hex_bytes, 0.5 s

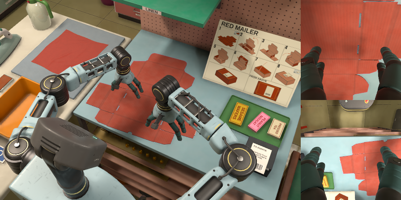R 25 970 618, 0 100 0, -88 0 48, 112, tips 19 -66 131, 19 66 131, -19 66 131, -19 -66 131. L -145 1119 925, 2 100 3, -92 1 38, 112, tips 19 66 131, 19 -66 131, -19 -66 131, -19 66 131. Base. Camera 2011, -3 79 61, 100 3 0

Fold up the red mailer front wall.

8077AA9716427D38CB37E8008CE7FF8007417FE8007417FE8008BF7FE80B8129A87ED761800000800800800800800800800800800800800800800800800
